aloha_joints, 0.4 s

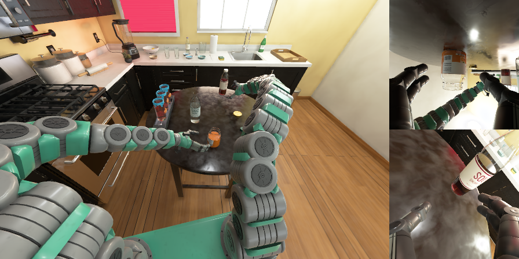R joints 3 18 20 11 34 15 -26, 897 -487 87, 80 21 -56, 55 -64 54, 83, tips 0 -51 145, 12 50 147, -12 50 146. L joints -15 6 33 37 -31 0 -151, 467 -144 70, 23 -85 -48, 96 26 1, 92, tips 0 55 146, 12 -54 146, -12 -54 147. Camera 30 -17 590, 70 -14 -70, -20 -98 0
[-0.255, 0.103, 0.585, 0.637, -0.549, -0.002, -2.644, 0.73, 0.000, 0.055, 0.146, 0.012, -0.054, 0.146, -0.012, -0.054, 0.147, 0.048, 0.322, 0.347, 0.188, 0.585, 0.269, -0.457, 0.66, 0.000, -0.051, 0.145, 0.012, 0.050, 0.147, -0.012, 0.050, 0.146]

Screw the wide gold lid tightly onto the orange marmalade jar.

[-0.256, 0.103, 0.584, 0.637, -0.549, -0.003, -2.644, 0.73, 0.000, 0.055, 0.146, 0.012, -0.054, 0.146, -0.012, -0.053, 0.147, 0.167, 0.301, 0.240, 0.193, 0.271, 0.323, -0.822, 0.62, 0.000, -0.046, 0.145, 0.012, 0.047, 0.147, -0.012, 0.046, 0.146]
